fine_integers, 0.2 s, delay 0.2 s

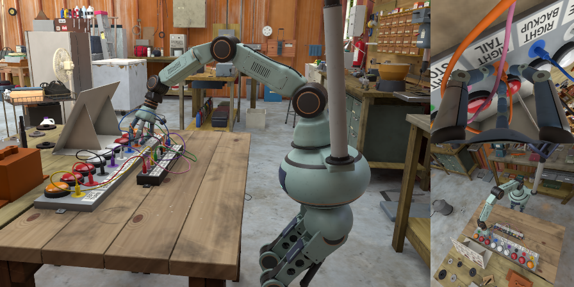R 669 -110 49, 32 27 -91, 71 56 42, 31, tips 0 -24 147, 20 11 146, -20 12 147. Base. Camera 200 1369 464, 9 -96 -27, -100 -9 1
66928,-10987,4927,12620,26176,5771,3087,0,-2394,14662,2028,1139,14630,-2001,1154,14656,0,0,0

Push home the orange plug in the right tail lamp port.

65712,-12045,7218,12622,26179,5767,2211,0,-1781,14457,1296,791,14379,-1387,807,14402,-1,7,1
